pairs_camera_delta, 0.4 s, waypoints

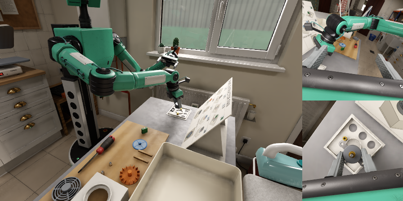R 168 23 939, 30 76 58, 39 45 -80, 39. L 101 -245 1013, -33 50 -80, -93 -34 17, 110. Base. Camera 525, 3 -88 -47

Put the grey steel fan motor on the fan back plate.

R: position x=+13 y=+11 z=+16 rotation rx=+0.0 ry=-0.2 rz=-0.5 grip=-10 | L: position x=-1 y=+0 z=+0 rotation rx=+0.0 ry=+0.1 rz=-0.1 | base forward=+0 left=+0 turn_left=+0.0
